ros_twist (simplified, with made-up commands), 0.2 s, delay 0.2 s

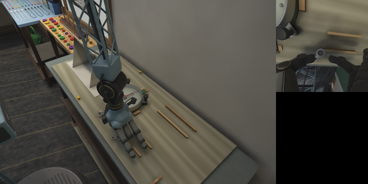R 491 -185 50, 1 -5 -100, 4 -100 6, 38, tips 0 -32 158, 30 125 157, 0 30 160, -30 123 158. Camera 268 -573 722, 46 56 -69, 78 -63 1

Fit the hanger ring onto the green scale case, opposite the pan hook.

twist: {linear: {x: -0.007, y: 0.002, z: -0.030}, angular: {x: 0.01, y: -0.01, z: -0.77}}
gripper: {position: 0.039}
thumb: {thumb_x: 0.000, thumb_y: 0.000, thumb_z: 0.000}
index: {index_x: 0.000, index_y: 0.000, index_z: 0.000}
middle: {middle_x: 0.000, middle_y: 0.000, middle_z: 0.000}
ring: {ring_x: 0.000, ring_y: 0.000, ring_z: 0.000}
